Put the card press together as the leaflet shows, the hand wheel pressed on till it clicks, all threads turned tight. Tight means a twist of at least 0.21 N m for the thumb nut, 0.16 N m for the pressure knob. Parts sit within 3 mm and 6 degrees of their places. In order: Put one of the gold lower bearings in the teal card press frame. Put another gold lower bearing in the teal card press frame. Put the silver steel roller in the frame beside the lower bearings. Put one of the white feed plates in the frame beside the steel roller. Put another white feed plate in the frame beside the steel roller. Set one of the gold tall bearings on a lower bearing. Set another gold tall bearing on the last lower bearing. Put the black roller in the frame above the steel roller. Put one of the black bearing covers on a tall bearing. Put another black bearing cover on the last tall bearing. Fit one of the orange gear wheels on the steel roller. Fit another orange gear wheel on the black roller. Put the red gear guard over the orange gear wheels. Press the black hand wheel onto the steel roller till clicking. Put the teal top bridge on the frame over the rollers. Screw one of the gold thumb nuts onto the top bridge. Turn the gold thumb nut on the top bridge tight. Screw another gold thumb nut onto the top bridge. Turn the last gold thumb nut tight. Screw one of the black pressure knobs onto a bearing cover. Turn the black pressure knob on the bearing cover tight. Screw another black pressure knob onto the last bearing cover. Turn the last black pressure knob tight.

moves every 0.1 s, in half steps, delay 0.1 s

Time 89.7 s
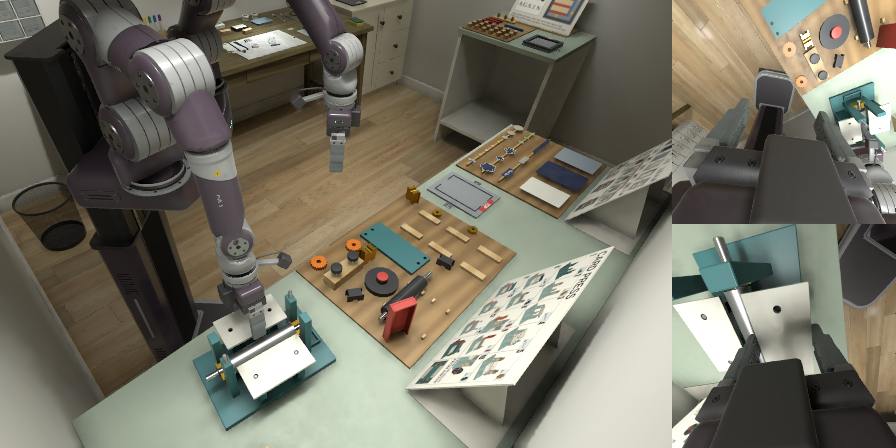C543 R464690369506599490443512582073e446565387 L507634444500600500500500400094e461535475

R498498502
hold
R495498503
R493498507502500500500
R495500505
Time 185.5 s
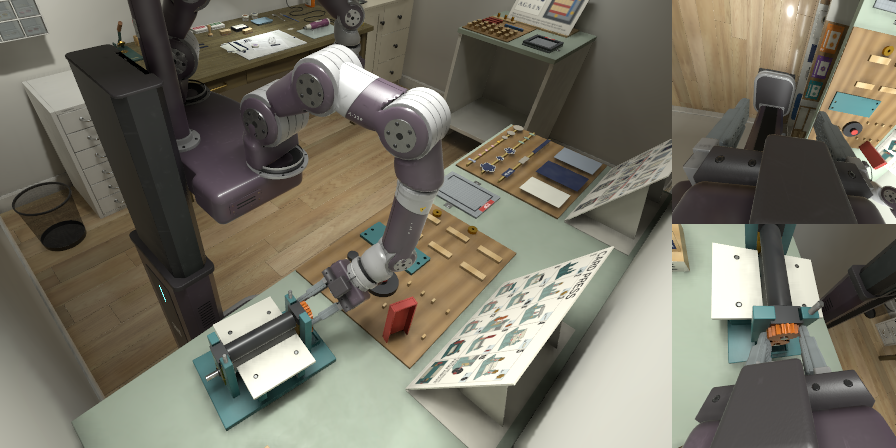C543 R493686374426565483447459575041e533578386 L513637515500600500570500429094e457539504

hold
hold
hold
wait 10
R497498500500500500521
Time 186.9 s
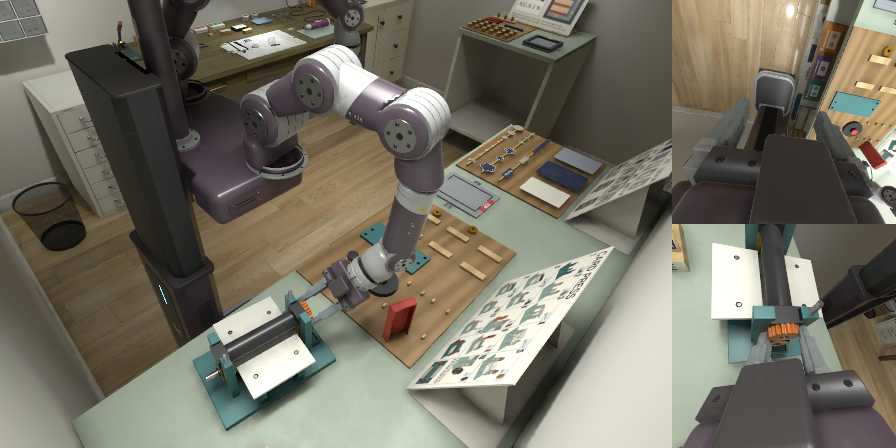C543 R493686374426565483447459575041e533578386 L513637515500600500570500429094e457539504

hold
hold
hold
R501498504
R530494520503498498500
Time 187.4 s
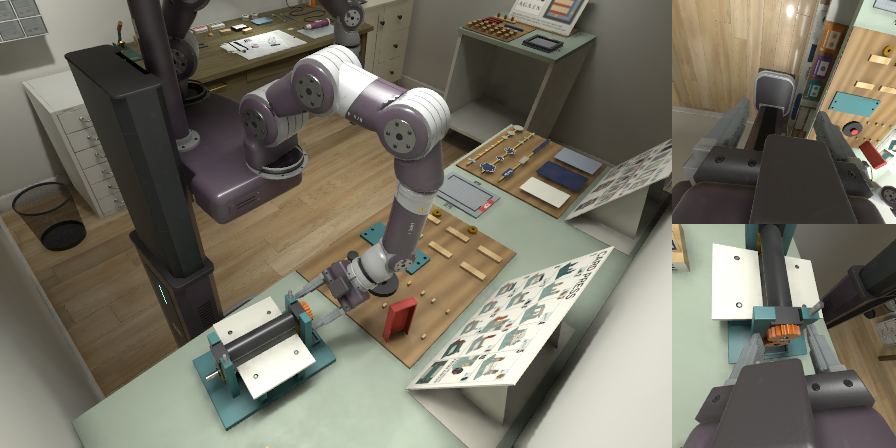C543 R493686374426565483447459575062e533578386 L513636515500600500570500429094e457539504

R561488537506494495516
R560474528516484488500
R544458510526476481500
R536450499532474479500
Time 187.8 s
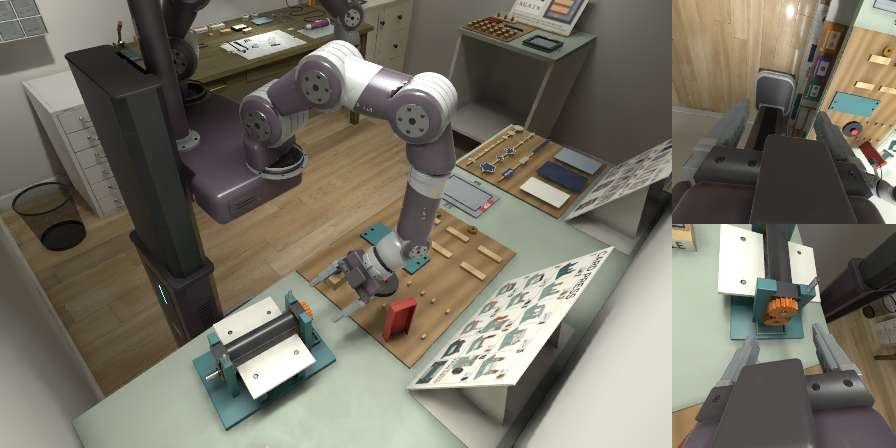C543 R505682379432571483438457566078e535569394 L513637515500600500570500429094e457539504

R534450495534472478500
R534450495531470478500
R535450497526468478500
R536450496524466478500
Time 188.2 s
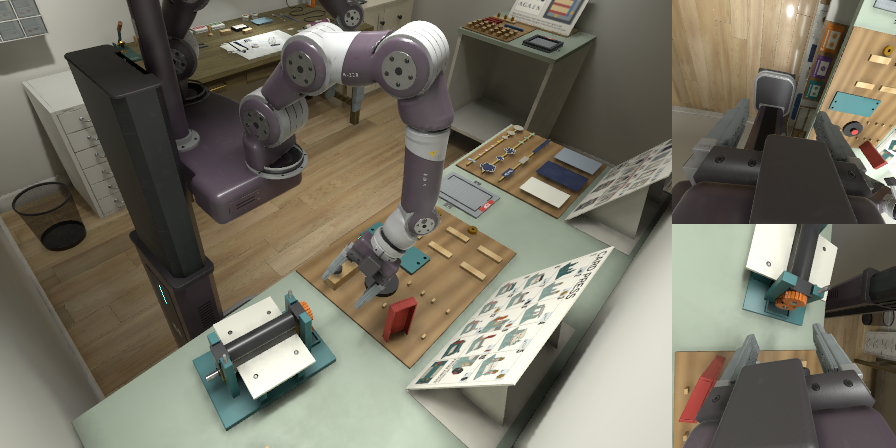C543 R513671378449585487418457539078e526552396 L512636515500600500570500429094e457539504

R539452496524466478500
R540464498522466476500
R545480494520466476500
R551500492517464475500
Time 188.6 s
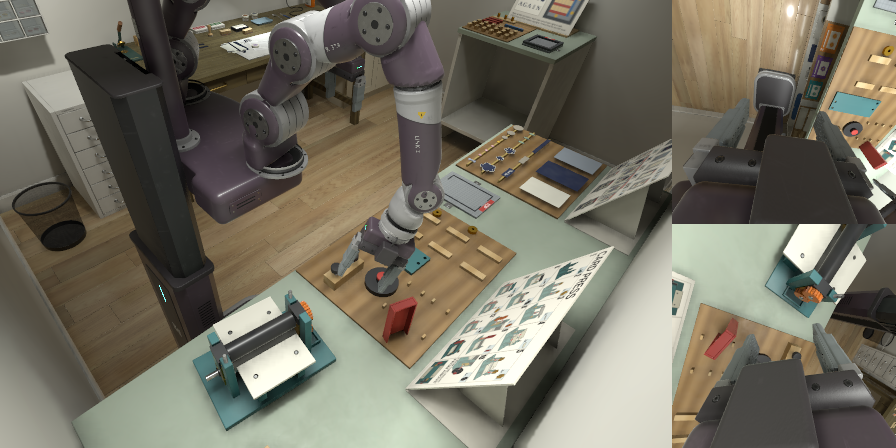C543 R524662377471595491404471504078e518542398 L513637515500600500570500429094e457539504

R554516493515462477500
R558524495514462475500
R559528497513464473500
R551526495512468476500
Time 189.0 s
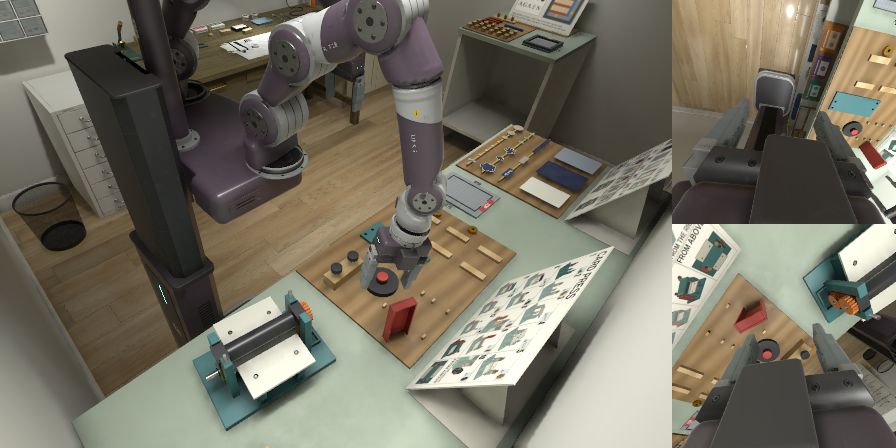C543 R536666376488599495403487478078e520545394 L513637515500600500570500429094e457539504

R539520496510472480500
R522510499505484486500
R506502501
hold
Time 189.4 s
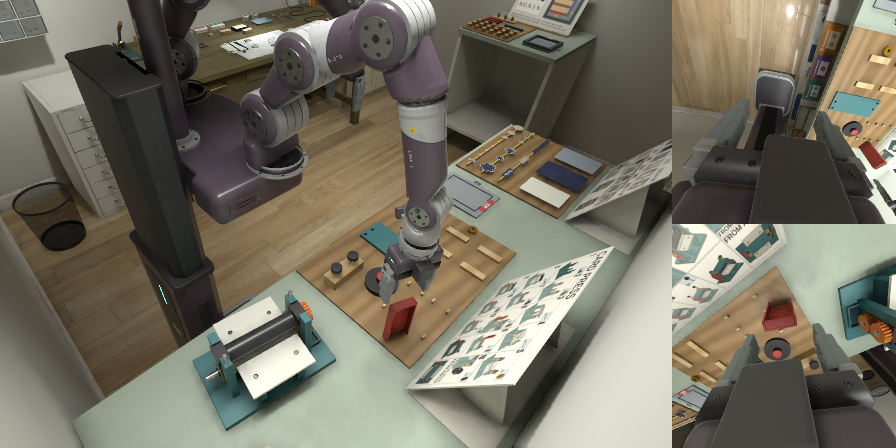C543 R543669375500600500408500462078e521547392 L513636515500600500570500429094e457539504

hold
hold
hold
R501528502500498500500
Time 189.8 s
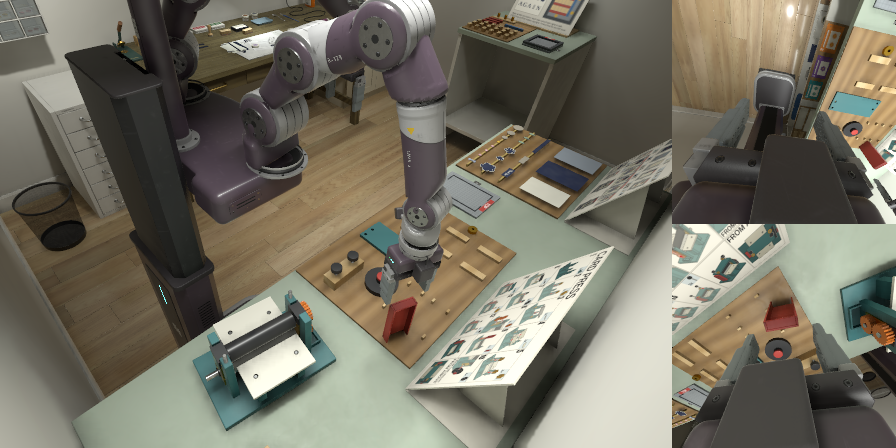C543 R543669375500600500408500462078e521547392 L513637515500600500570500429094e457539504

R505552504
R505550504500498500500
R500538503
R497530502
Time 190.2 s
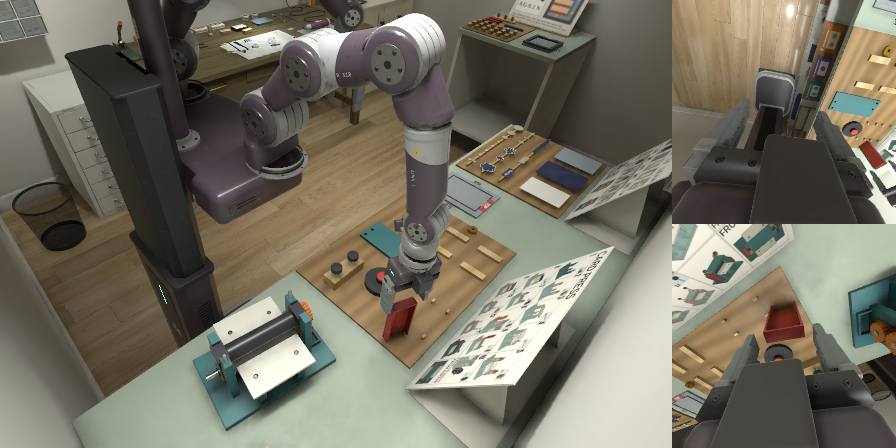C543 R544681375500600500408500461078e526556389 L513637515500600500570500429094e457539504

R496520501
R497510500
hold
hold
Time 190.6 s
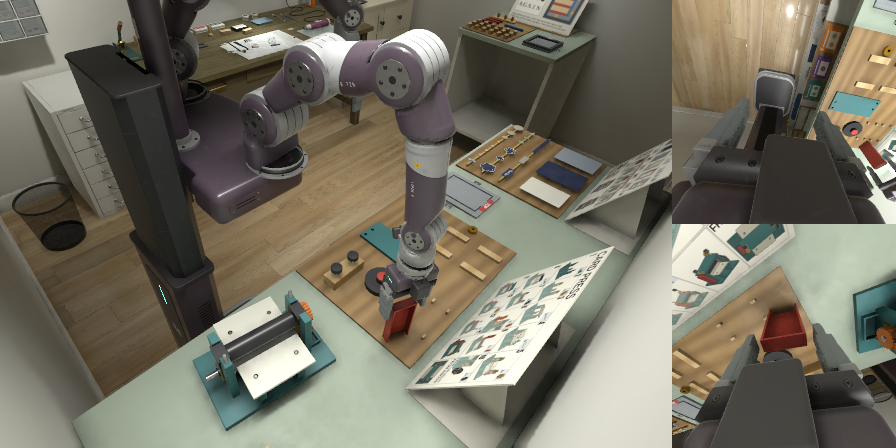C543 R544683375500600500408500461078e528558387 L513637515500600500570500429094e457539504

R498498501500500500460
R498498501500500500460
R498498501500500500460
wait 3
R497498500500500500460
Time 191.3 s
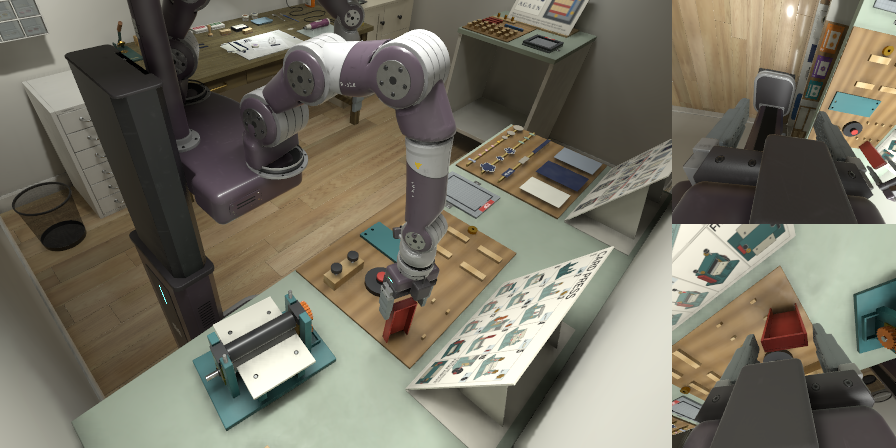C543 R544683375500600500408500461057e528558388 L513637515500600500570500429094e457539504

R497498500500500500490
R496498501500500500490
R496498501500500500490
hold
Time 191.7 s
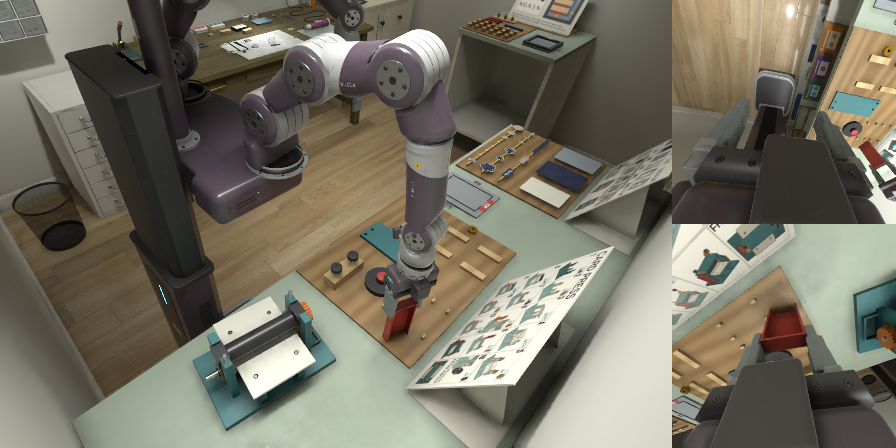C543 R544683375500600500408500461057e528558387 L513637515500600500570500429094e457539504

R498498501
hold
hold
hold
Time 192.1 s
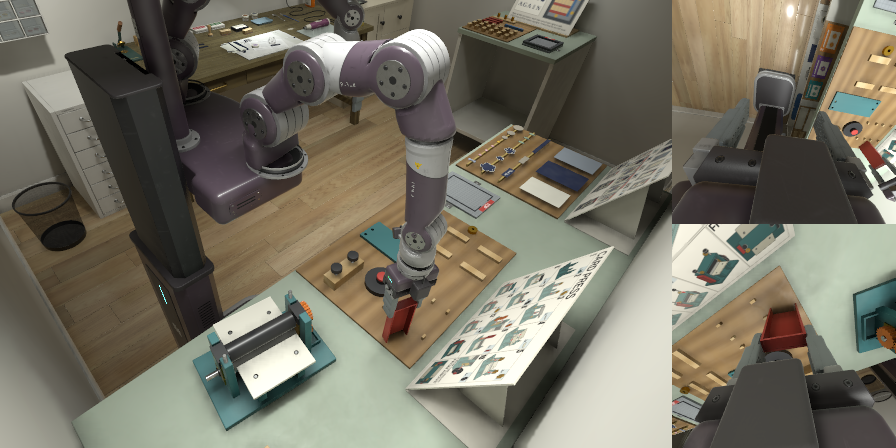C543 R544683375500600500408500461057e528558388 L513637515500600500570500429094e457539504

R487468502500510500500
R472444503499522498500
R454458504499538498500
R438486506500552500500
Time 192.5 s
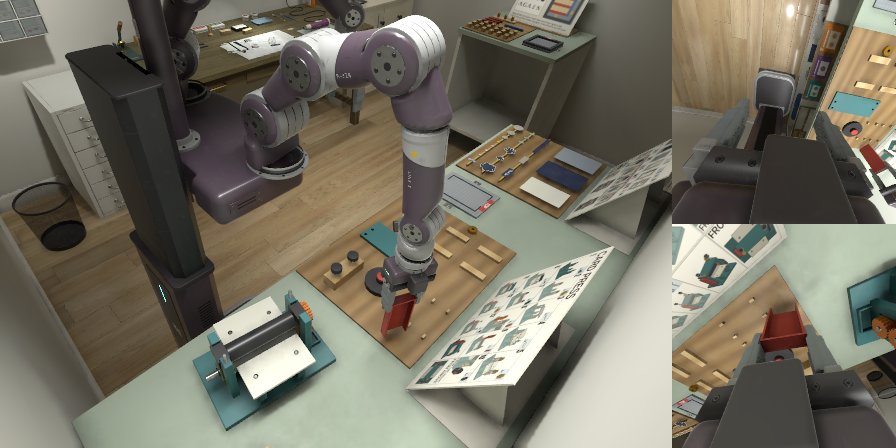C543 R541676376501600499404500472057e522551389 L513637515500600500570500429094e457539504

R436498504501558502500
R436502504503560500500
R435502505502558499500
R433500507500556500500
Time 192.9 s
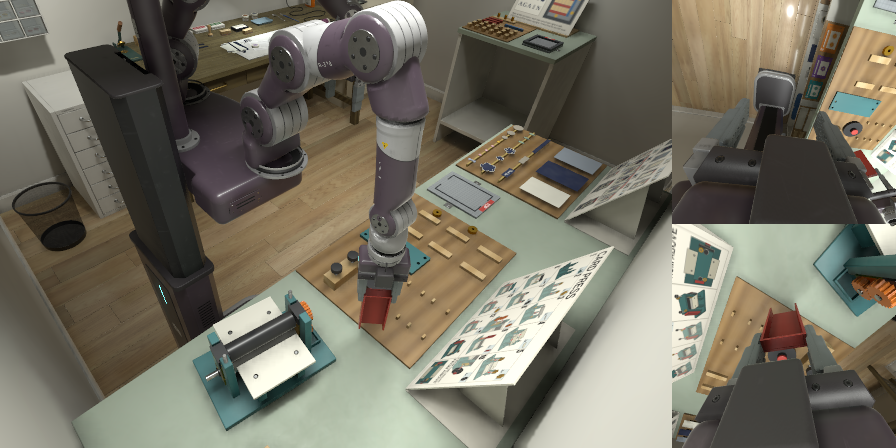C543 R526676377501600500401501517057e515549386 L513637515500600500570500429094e457539504

R433500509500558500500
R433500509500558500500
R434502508500558500500
R436502507500556500500
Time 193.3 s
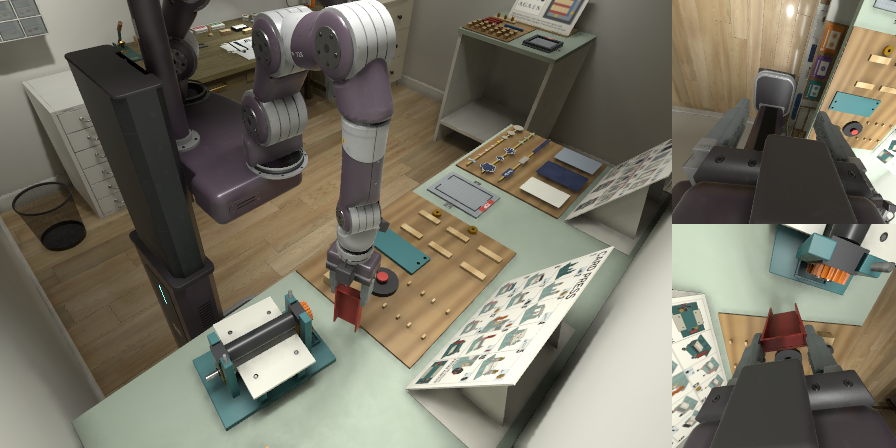C543 R512676378501600500418501558057e503550387 L512636515500600500570500429094e457539504

R445502506500548500500
R456500505500538500500
R475500503501520502500
R491500501
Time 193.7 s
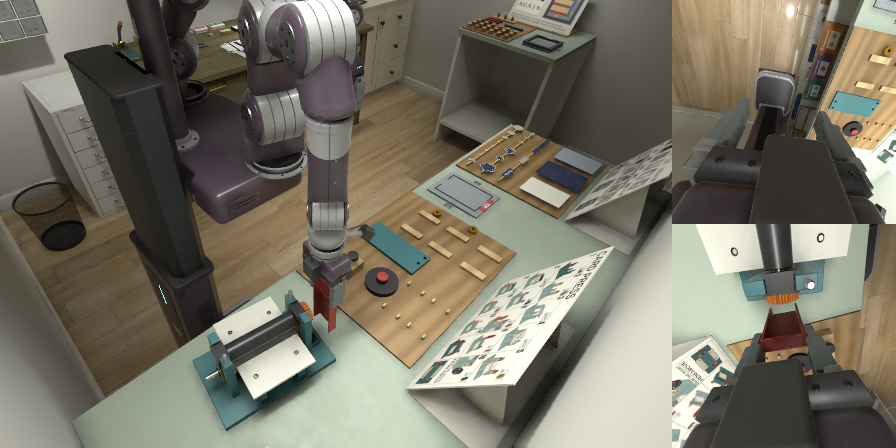C543 R501677379502600500442501582057e495550389 L512636515500600500570500429094e457539504

hold
R498498501500500500500
R494498499
R479500488
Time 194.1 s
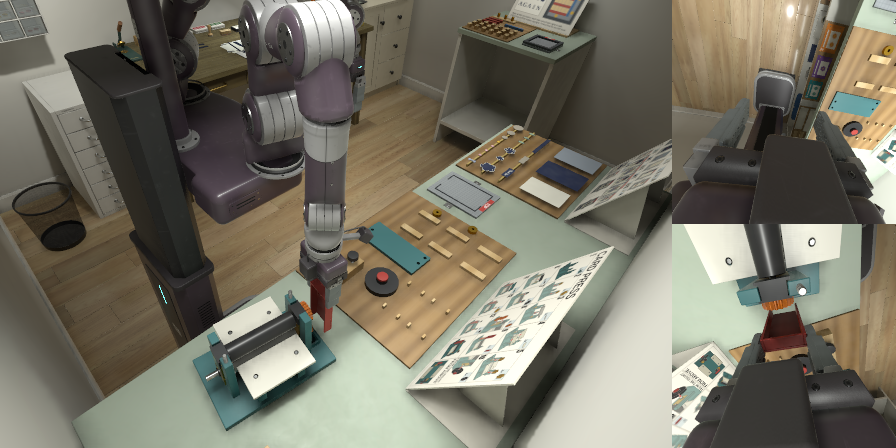C543 R501677379501600500443500582057e495550388 L513636515500600500570500429094e457539504

R462504475
R461504474
R470500480
R483500490498500501500
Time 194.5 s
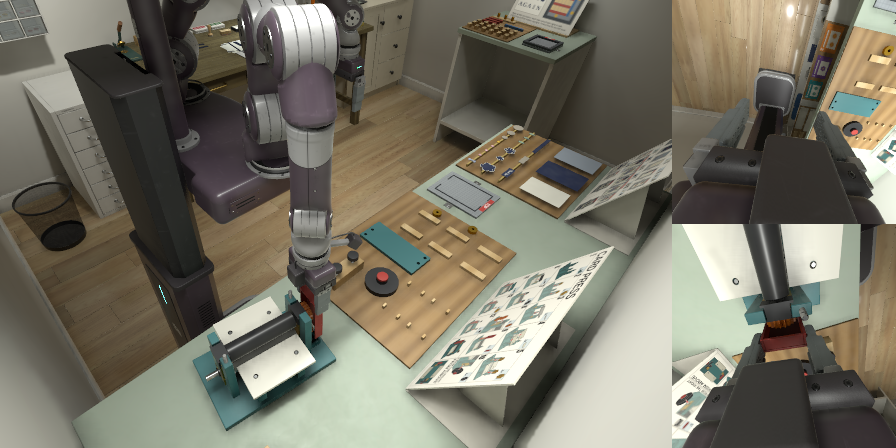C543 R494678374501600501443500582057e489551384 L512636515500600500570500429094e457539504

hold
hold
hold
hold
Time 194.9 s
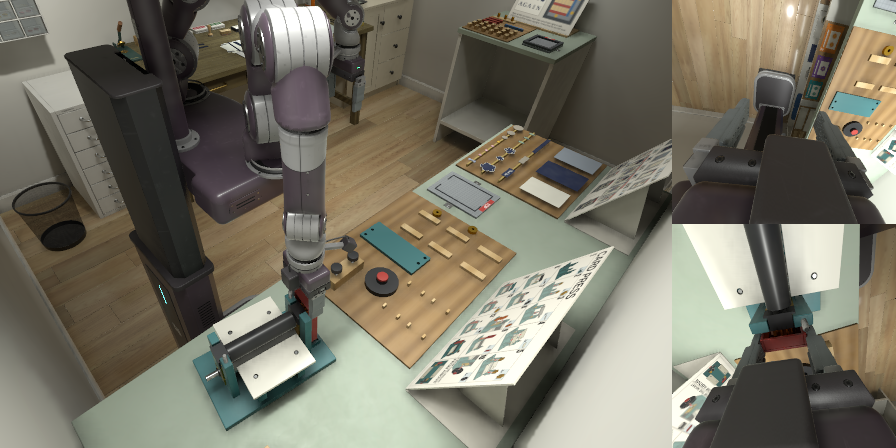C543 R493678373501600500443500582057e489551383 L513637515500600500570500429094e457539504

hold
R498502501
R498506501497500500500
R498508501
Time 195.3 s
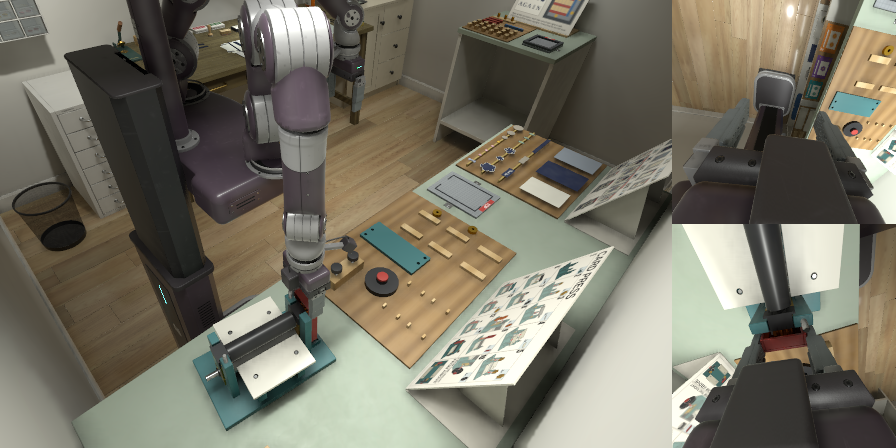C543 R493678373501600500443501582057e489552384 L513636515500600500570500429094e457539504

R498508501
R498508501
R498510501
R498510501
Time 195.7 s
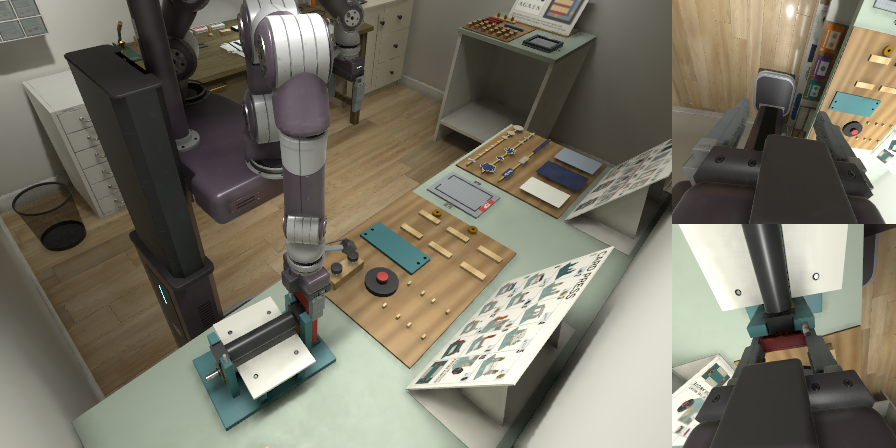C543 R493681373501600499443501582057e489554384 L513636515500600500570500429094e457539504

R498508501
R498498501
hold
hold
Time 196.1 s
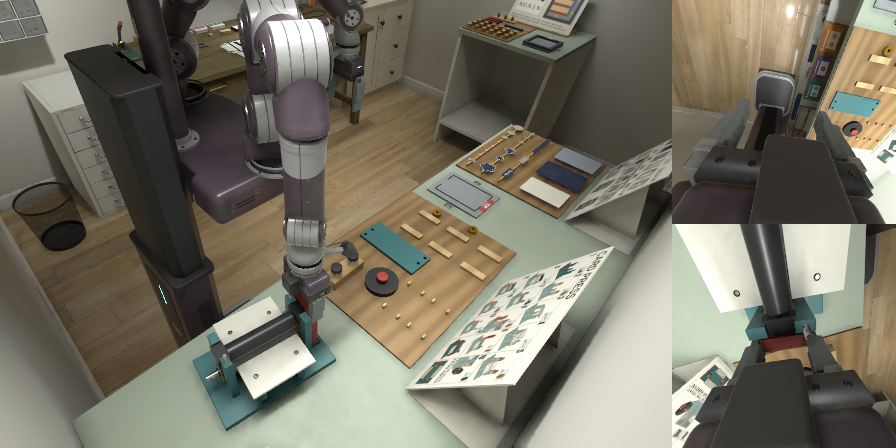C543 R493682373501600499443501582057e489555384 L513637515500600500570500429094e457539504

hold
hold
hold
R500498503
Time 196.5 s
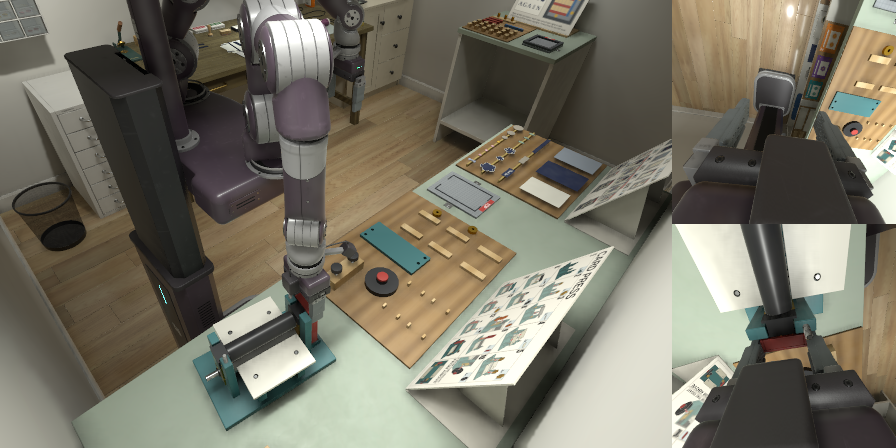C543 R493682373501600499443501582057e489555384 L513636515500600500570500429094e457539504

R502496503
hold
R501496502502500499500
hold
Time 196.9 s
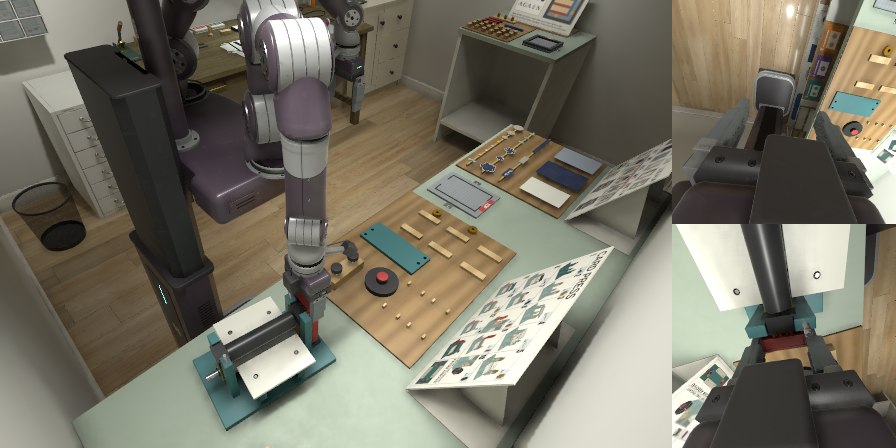C543 R494681373501600499443501582057e490554384 L513636515500600500570500429094e457539504

R500498503502500499515
hold
hold
hold
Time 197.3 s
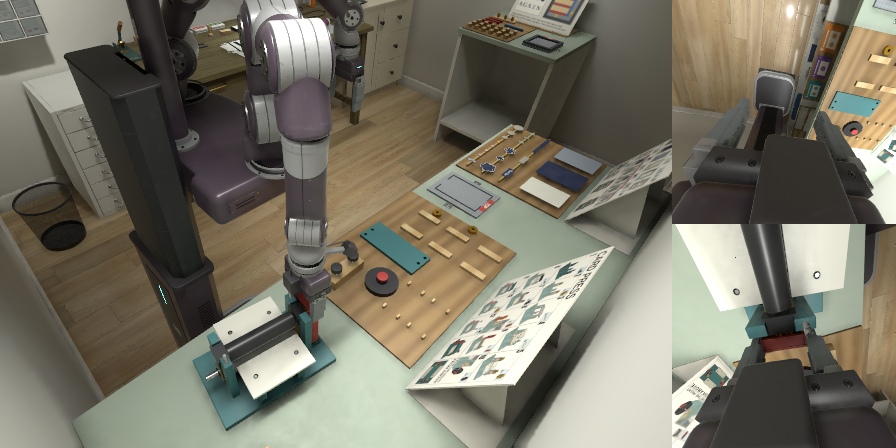C543 R494681373501600500443501582057e490554384 L512636515500600500570500429094e457539504

hold
hold
hold
hold
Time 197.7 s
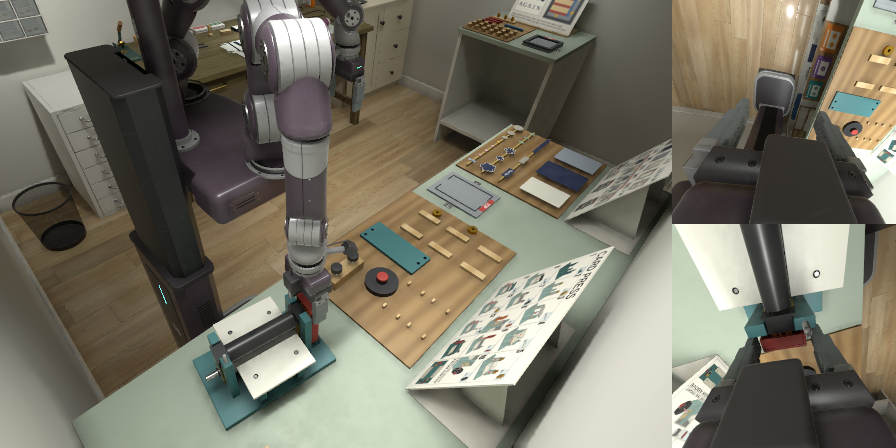C543 R494681374501600500443501582072e489554384 L513636515500600500570500429094e457539504

R502458503499498498500
R509424513496492498500
R533446535492480496500
R556486553488468494477
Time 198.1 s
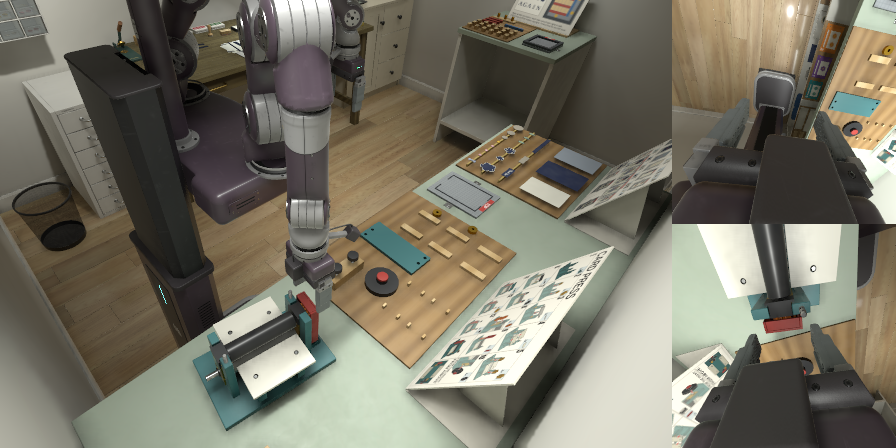C543 R499671378504600495434506575070e490545392 L512636515500600500570500429094e457539504

R555502552488468494500
R544506540491474494500
R537506530491478494500
R534506530491480494500
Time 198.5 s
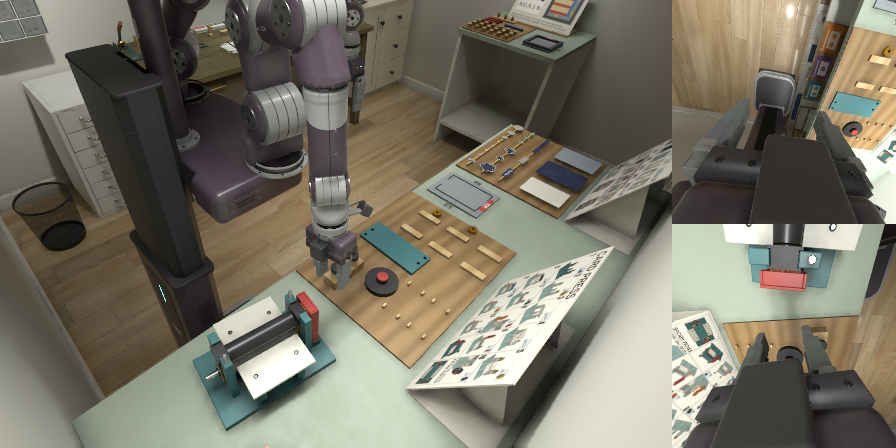C543 R508673386508599488422513562049e493548406 L513637515500600500570500429094e457539504

R546510543490472493500e521512532
R565514559486462491500e571510515 Le500502500
R574516568484460492500e595514525 Le500504500
R578518570483458493500e580522553
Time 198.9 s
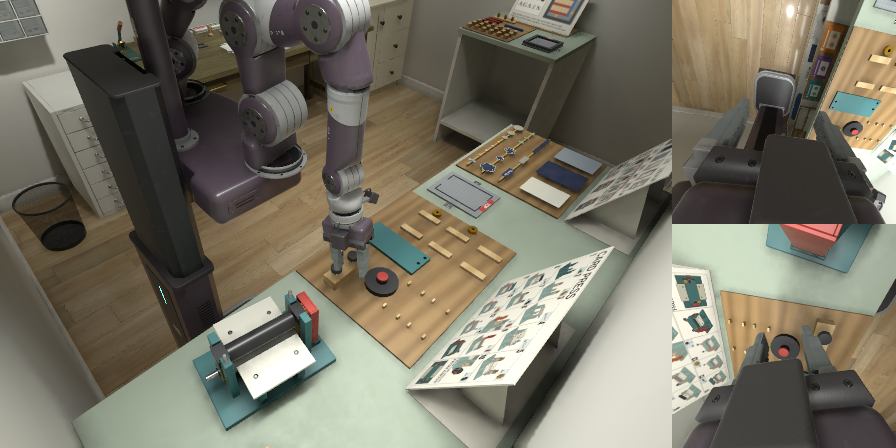C543 R521676397516597481410522538049e507550411 L512636515500600500570500429094e457540504

R574516568480458492500e570528573 Le500502500
R572514569478460494500e562528581
R572514569478460496500
R573516566478460496500
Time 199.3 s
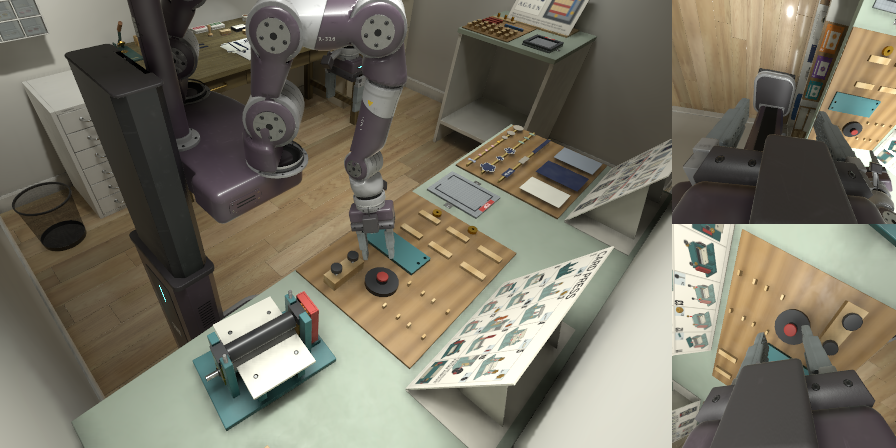C543 R538680412525592470404528505049e522557429 L513637515500600500570500429094e457540504

R573516566478460496500
R573514566478462496500
R573514566474462499500
R570514565472464503500
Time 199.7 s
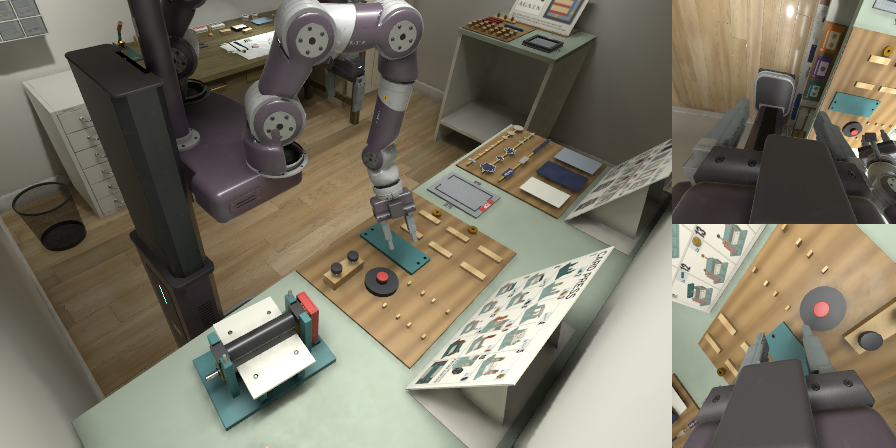C543 R554684425536585462408526472049e530564447 L513637515500600500570500429094e457540504

R571514567471464504500
R571514567471466504500
R570514565471466504500
R569514564471466504500
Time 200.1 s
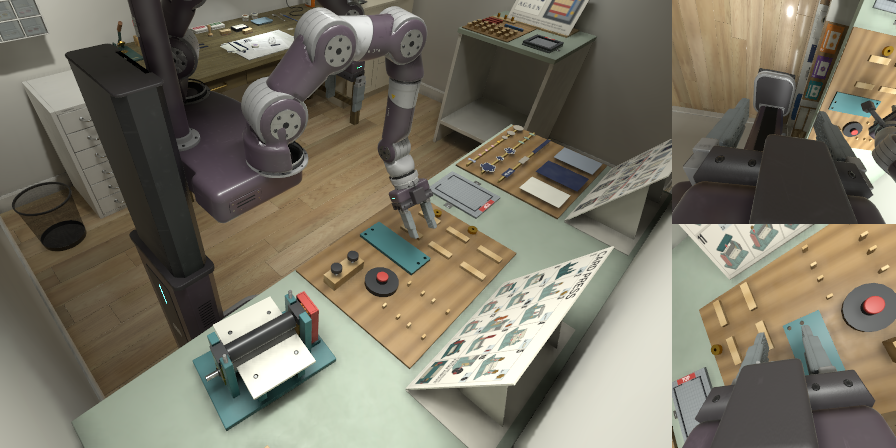C543 R572688442544576452419510442049e535574461 L513637515500600500570500429094e456540504

R561512557475470503500
R548508546480476502500
R526502526487486499500
R506498508496494498500
